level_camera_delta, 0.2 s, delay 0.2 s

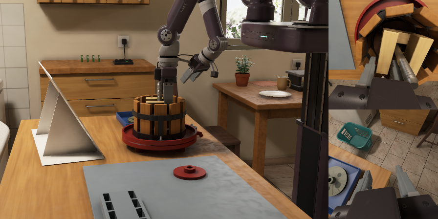R 109 303 1902, -51 73 46, 66 0 75, 54. L 15 306 1417, 0 100 0, -6 0 100, 35. Base. Camera 465, 0 23 97, 100 -1 0

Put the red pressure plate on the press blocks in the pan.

R500500500 L505454477 B500500500
